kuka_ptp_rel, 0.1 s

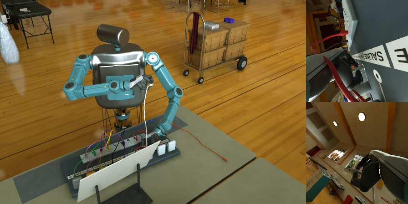R joints 82 16 -77 98 27 1 53, 437 186 484, 15 89 -44, 7 43 90, 1, tips 17 34 107, 19 56 108, 7 45 63. L joints 30 34 -49 77 107 -31 -144, 526 128 48, 79 -27 -54, 33 95 0, 3, tips 16 -34 107, 18 -58 110, 7 -45 63. Torso joints 387. Base. Camera 1822 -26 1244, -84 13 -53, 15 99 0

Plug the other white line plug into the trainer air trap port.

R: PTP_REL {A1 -0.03, A2 0.01, A3 0.04, A4 0.08, A5 -0.02, A6 -0.07, A7 -0.02}
R: GRIP(0.1)
L: PTP_REL {A1 -0.03, A2 0.04, A3 -0.01, A4 0.09, A5 -0.03, A6 0.04, A7 0.04}
L: GRIP(5.8)
L: SET_thumb({thumb_x 0.6, thumb_y 1.5, thumb_z 1.3})
L: SET_index({index_x -0.1, index_y -1.0, index_z -0.6})
